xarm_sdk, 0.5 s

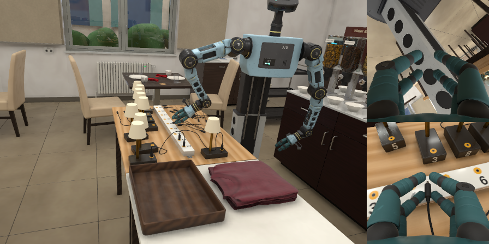R -3 -539 881, -7 -81 -59, -100 8 1, 4, tips 18 -10 131, 19 10 131, -19 12 132, -19 -12 132. L -27 223 667, -10 -77 -63, 66 -53 53, 17, tips 19 17 131, 19 -17 131, -19 -16 131, -19 17 131. Base. Camera 1550 -751 1465, -92 16 -36, 14 99 7
right.set_servo_cartesian([-3.2, -539.0, 880.6, 179.3, -54.0, -94.0])
right.set_gripper_position(28)
right.move_thumb(18.4, -10.3, 130.7)
right.move_index(18.6, 9.5, 130.8)
right.move_middle(-18.6, 12.1, 131.5)
right.move_ring(-18.6, -11.9, 131.7)
left.set_servo_cartesian([-26.7, 223.1, 667.4, 139.9, 34.1, 26.3])
left.set_gripper_position(131)
left.move_thumb(18.6, 16.8, 131.2)
left.move_index(18.6, -16.6, 131.1)
left.move_middle(-18.6, -16.4, 131.0)
left.move_ring(-18.6, 16.7, 131.1)
base.move(0.0, 0.0, 0.0)

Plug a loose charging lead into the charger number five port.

right.set_servo_cartesian([1.8, -574.8, 882.0, 179.3, -32.5, -107.5])
right.move_thumb(18.4, -9.9, 130.6)
right.move_index(18.6, 9.1, 130.6)
right.move_middle(-18.6, -1.4, 126.1)
right.move_ring(-18.6, 2.6, 125.7)
left.set_servo_cartesian([-26.8, 223.3, 667.3, 140.0, 34.1, 26.4])
left.set_gripper_position(134)
left.move_thumb(18.6, 16.4, 130.7)
left.move_index(18.6, -17.2, 130.6)
left.move_middle(-18.6, -16.8, 131.1)
left.move_ring(-18.6, 16.5, 131.1)
base.move(0.1, 0.1, 0.0)
